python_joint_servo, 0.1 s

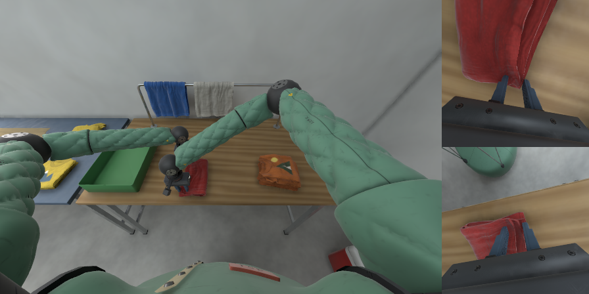R joints 88 1 -120 107 -100 66 -71, 508 196 30, 0 -7 -100, -1 100 -7, 30. L joints 71 48 -97 108 -107 70 -117, 696 192 29, 0 -8 -100, -1 100 -8, 31. Torso joints 769. Base. Head 0 46. Camera 146 4 729, 69 0 -73, 0 -100 0
right.servo_j([1.533, 0.015, -2.086, 1.864, -1.753, 1.160, -1.248])
right.gripper.move(0.030)
left.servo_j([1.248, 0.830, -1.696, 1.877, -1.873, 1.224, -2.037])
left.gripper.move(0.031)
torso.move(0.769)
base.move(0.000, 0.000, 0.000)
head.move(0.000, 0.803)

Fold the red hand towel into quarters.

right.servo_j([1.517, 0.007, -2.074, 1.850, -1.779, 1.131, -1.241])
left.servo_j([1.258, 0.839, -1.711, 1.876, -1.892, 1.259, -2.037])
left.gripper.move(0.030)
